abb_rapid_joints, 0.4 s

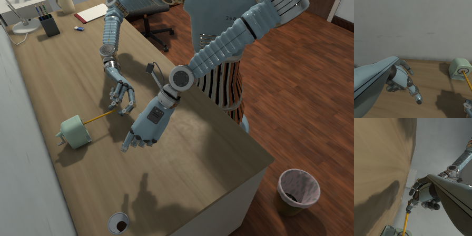R joints -26 63 10 118 -34 15 23, 461 -336 821, 85 -32 -43, 38 92 8, 39, tips 16 61 127, 25 117 127, 7 117 127, -9 63 71, -21 61 63. L joints 119 25 -116 81 -100 17 -83, 603 -202 883, -33 -42 -84, -92 34 20, 47, tips 16 -40 127, 16 -138 128, 7 -69 82, -9 -63 72, -20 -61 63. Torso joints 293. Camera 1003 55 1487, -62 -18 -77, -21 98 -6
T_ROB_R: MoveAbsJ [-26.0,63.0,9.9,118.3,-34.1,15.0,22.7], vmax, fine, tool0;
T_ROB_R: g_MoveTo 39.3;
T_ROB_R: Set_thumb [15.9,61.3,127.2];
T_ROB_R: Set_index [25.4,116.8,127.4];
T_ROB_R: Set_middle [6.8,117.3,127.0];
T_ROB_R: Set_ring [-9.4,62.8,71.5];
T_ROB_R: Set_little [-20.8,60.5,62.7];
T_ROB_L: MoveAbsJ [119.4,25.0,-115.7,81.5,-100.4,16.7,-82.5], vmax, fine, tool0;
T_ROB_L: g_MoveTo 47.3;
T_ROB_L: Set_thumb [16.0,-39.8,127.3];
T_ROB_L: Set_index [16.1,-138.2,127.7];
T_ROB_L: Set_middle [7.2,-69.1,82.0];
T_ROB_L: Set_ring [-9.3,-62.6,72.1];
T_ROB_L: Set_little [-20.1,-61.0,62.9];
Set_torso [293.3];

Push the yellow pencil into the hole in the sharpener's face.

T_ROB_R: MoveAbsJ [-40.6,61.1,20.6,129.2,-33.0,14.7,22.7], vmax, fine, tool0;
T_ROB_R: g_MoveTo 39.4;
T_ROB_R: Set_thumb [15.7,60.7,126.9];
T_ROB_R: Set_index [25.5,116.7,127.4];
T_ROB_R: Set_middle [6.8,117.1,126.9];
T_ROB_R: Set_ring [-10.0,62.5,71.7];
T_ROB_R: Set_little [-20.4,60.7,62.0];
T_ROB_L: MoveAbsJ [119.4,24.9,-115.7,81.4,-100.4,16.7,-82.6], vmax, fine, tool0;
T_ROB_L: Set_thumb [15.7,-40.1,127.0];
T_ROB_L: Set_index [16.2,-138.2,127.7];
T_ROB_L: Set_middle [7.2,-69.1,82.1];
T_ROB_L: Set_ring [-9.4,-62.6,71.4];
T_ROB_L: Set_little [-19.4,-61.2,62.9];
